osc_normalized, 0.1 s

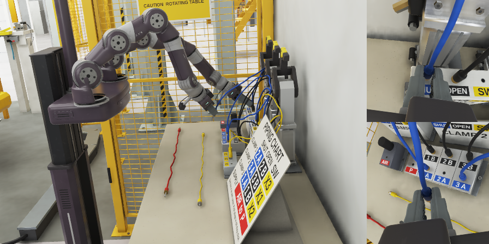R 507 65 198, 41 52 -75, 48 -82 -31, 13. L 694 338 144, 78 -10 -61, -12 -99 1, 13. Base. Camera 521 -1586 702, -8 95 -31, 99 6 -8

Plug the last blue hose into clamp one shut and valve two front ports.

[0.004, 0.001, -0.002, 0.000, 0.000, 0.000, 1.00, 0.003, 0.002, -0.011, 0.000, 0.000, 0.000, 1.00, 0.000, 0.000, 0.000]
